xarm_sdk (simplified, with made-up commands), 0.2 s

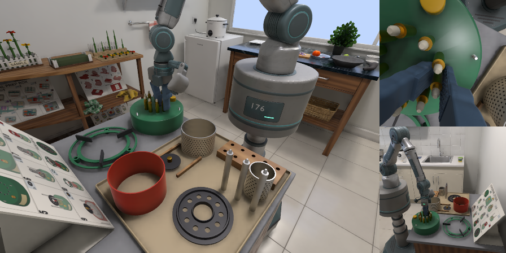R 347 -350 92, -1 0 -100, 16 99 0, 13. Base. Camera 917 19 454, -75 -35 -56, -43 90 2
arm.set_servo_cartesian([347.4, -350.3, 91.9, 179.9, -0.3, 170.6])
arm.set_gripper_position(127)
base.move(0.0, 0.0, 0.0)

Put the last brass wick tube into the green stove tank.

arm.set_servo_cartesian([347.9, -350.2, 90.6, 179.6, 0.0, 170.6])
arm.set_gripper_position(222)
base.move(0.0, -0.1, 0.0)
